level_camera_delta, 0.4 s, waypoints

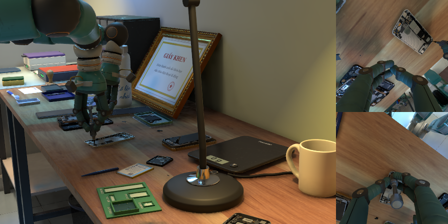R -203 327 1166, 0 100 0, -88 0 48, 4, tips 0 -11 145, 12 10 146, -12 11 146. L -202 335 1324, -20 95 -24, -33 -29 -90, 0, tips 0 4 144, 12 -4 146, -12 -5 146. Base. Camera 391, -1 25 97, 100 2 0

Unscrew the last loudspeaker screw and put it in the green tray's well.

R501502502500415500496t500520489i500484493m500482492 L500500500t500498500i500502500m500500500 B500500500
